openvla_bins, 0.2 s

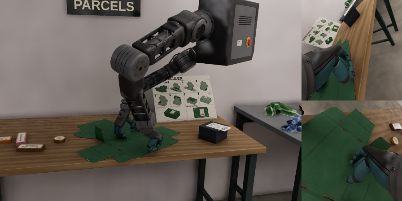R -122 179 1582, 28 82 50, -67 54 -50, 43, tips 15 13 124, 21 70 123, 4 72 123, -12 76 121. L 10 242 1402, -20 89 42, -58 24 -78, 0, tips 17 -39 105, 20 -51 107, 7 -44 67, -10 -42 60. Base. Camera 597, 3 -97 -25

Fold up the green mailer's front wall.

128 128 128 128 128 128 167 128 128 128 128 131 128 128 131 128 128 130 128 128 128 128 128 128 128 0 128 128 128 128 128 128 128 128 128 128 128 128 128 128 128
